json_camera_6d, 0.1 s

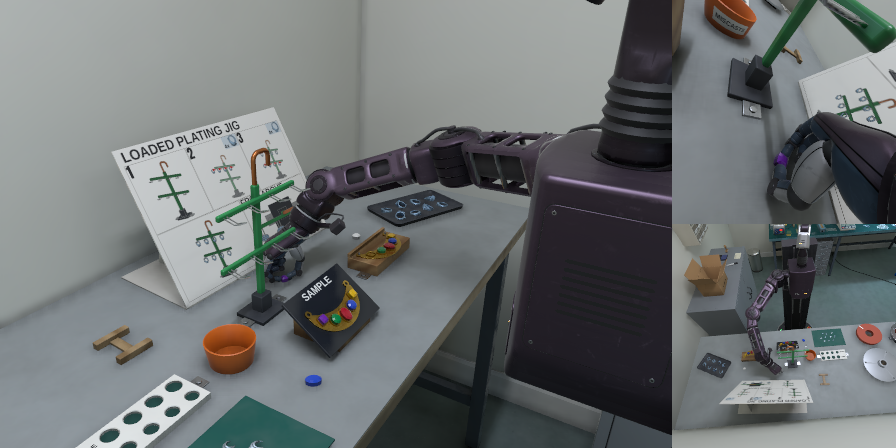R -104 112 1074, 0 91 42, -93 16 -34, 4, tips 15 26 90, 16 49 91, 5 37 58, -8 33 53, -17 33 47. Base. Camera 548, 0 -91 -42
{"arm": {"position": [-0.104, 0.112, 1.074], "rotation": [0.371, 0.389, -0.843, -0.929, 0.156, -0.337], "gripper": 0.004, "thumb": [0.015, 0.026, 0.090], "index": [0.016, 0.049, 0.091], "middle": [0.005, 0.037, 0.058], "ring": [-0.008, 0.033, 0.053], "little": [-0.017, 0.033, 0.047]}, "base": [0.000, 0.000, 0.000]}

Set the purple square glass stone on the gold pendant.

{"arm": {"position": [-0.104, 0.111, 1.074], "rotation": [0.371, 0.389, -0.843, -0.929, 0.156, -0.337], "gripper": 0.000, "thumb": [0.015, 0.030, 0.089], "index": [0.016, 0.046, 0.090], "middle": [0.005, 0.037, 0.055], "ring": [-0.008, 0.034, 0.051], "little": [-0.017, 0.033, 0.045]}, "base": [0.000, 0.000, 0.000]}
